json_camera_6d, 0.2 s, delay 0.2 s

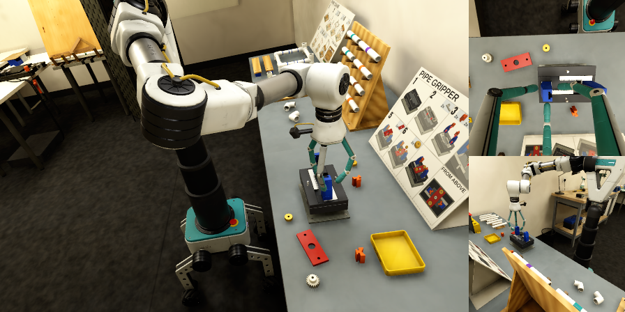R 257 69 846, 16 80 58, 50 -57 65, 47, tips 0 -29 199, 29 16 200, -23 14 199. Base. Camera 740, -19 -78 -59
{"arm": {"position": [0.257, 0.069, 0.846], "rotation": [-0.848, -0.185, 0.497, 0.504, -0.570, 0.648], "gripper": 0.047, "thumb": [0.000, -0.029, 0.199], "index": [0.029, 0.016, 0.200], "middle": [-0.023, 0.014, 0.199]}, "base": [0.000, 0.000, 0.000]}

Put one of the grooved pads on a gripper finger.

{"arm": {"position": [0.256, 0.066, 0.843], "rotation": [-0.848, -0.185, 0.497, 0.505, -0.570, 0.648], "gripper": 0.044, "thumb": [0.000, -0.028, 0.199], "index": [0.024, 0.014, 0.200], "middle": [-0.025, 0.014, 0.199]}, "base": [0.000, 0.000, 0.000]}
